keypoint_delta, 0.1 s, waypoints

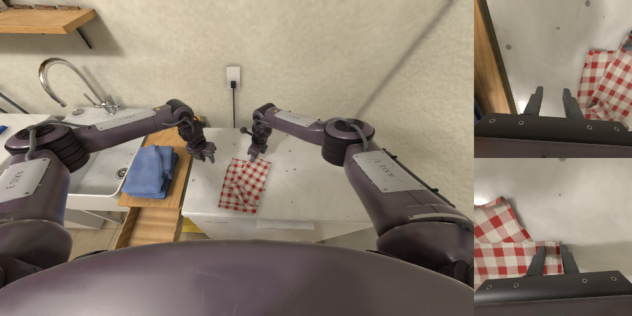R 92 679 461, -5 100 2, 52 0 86, 27. L -132 608 395, 14 99 6, 96 -12 -25, 35. Base. Head 0 56. Camera 1543, 0 83 56, 100 0 0

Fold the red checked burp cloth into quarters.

R500502499504500509496499493 L500500500499500500499500500 B500500500 E498500
